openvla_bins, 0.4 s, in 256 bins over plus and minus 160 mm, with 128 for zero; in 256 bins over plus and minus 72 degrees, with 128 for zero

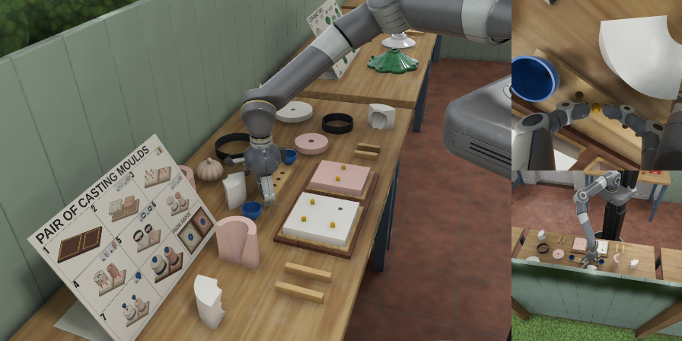R 26 75 1314, 7 84 54, -19 -52 83, 19, tips 0 -23 158, 30 124 157, 0 20 160, -30 125 157. Base. Camera 1619, -7 -84 -54

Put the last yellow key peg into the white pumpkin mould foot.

128 129 128 128 128 128 8 128 130 128 128 128 128 128 124 128 128 128 128 128 128 128
